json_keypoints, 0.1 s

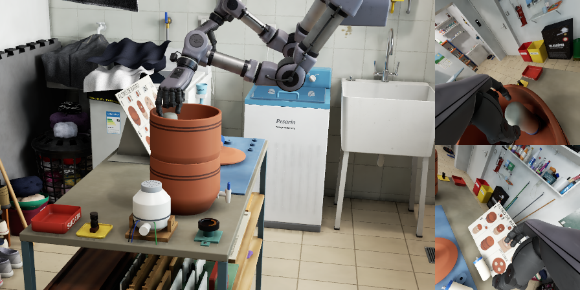R 530 -350 385, 0 -1 -100, 94 34 -1, 67, tips 15 6 124, 24 87 126, 5 87 125, -11 40 66, -27 38 59. L 578 299 305, 0 -2 -100, -54 -84 1, 34, tips 15 -13 124, 23 -80 126, 5 -44 74, -11 -40 66, -27 -37 59. Base. Camera 344 2094 754, 5 -96 -29, -100 -5 2
{"right": {"points": [531.0, -349.0, 504.8, 489.7, -364.3, 385.0, 571.2, -334.9, 384.5], "thumb": [15.2, 5.8, 124.3], "index": [24.2, 87.3, 125.5], "middle": [5.0, 87.3, 125.4], "ring": [-11.3, 40.3, 65.8], "little": [-27.0, 37.5, 59.0]}, "left": {"points": [577.4, 300.9, 425.1, 563.1, 276.3, 305.4, 592.3, 321.8, 304.8], "thumb": [14.9, -12.9, 124.2], "index": [23.5, -80.3, 125.9], "middle": [5.0, -43.6, 74.1], "ring": [-11.3, -40.2, 65.9], "little": [-27.0, -37.4, 59.2]}, "base": [0.0, 0.0, 0.000]}

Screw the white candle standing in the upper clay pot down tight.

{"right": {"points": [531.5, -349.2, 505.3, 490.3, -364.4, 385.5, 571.5, -335.0, 385.0], "thumb": [15.4, 5.8, 124.3], "index": [24.1, 87.6, 125.5], "ring": [-11.6, 40.8, 65.4], "little": [-27.3, 37.5, 59.1]}, "left": {"points": [578.0, 296.8, 422.1, 575.2, 269.3, 302.2, 579.6, 323.6, 302.0], "thumb": [14.8, -13.0, 124.2], "index": [23.0, -80.5, 125.9], "middle": [5.0, -43.5, 73.7], "ring": [-11.4, -40.3, 65.5], "little": [-27.2, -37.3, 59.2]}}
